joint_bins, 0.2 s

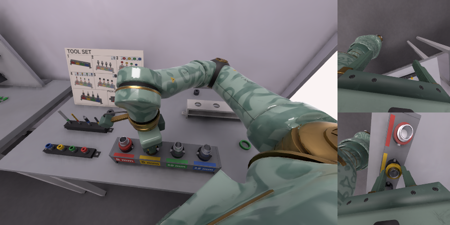R joints 94 31 -75 135 -137 130 -22, 344 -99 984, 8 -1 -100, 97 -22 8, 41. L joints 154 88 -108 126 -139 163 -109, 312 401 1113, 0 1 -100, 98 19 0, 110. Torso joints 274. Base. Head -34 46. Camera 159 -45 1311, 58 -39 -72, -56 -83 0

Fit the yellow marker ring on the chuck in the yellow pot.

121 131 131 121 137 124 122 71 128 128 128 128 128 128 128 255 128 128 128 128 128 128
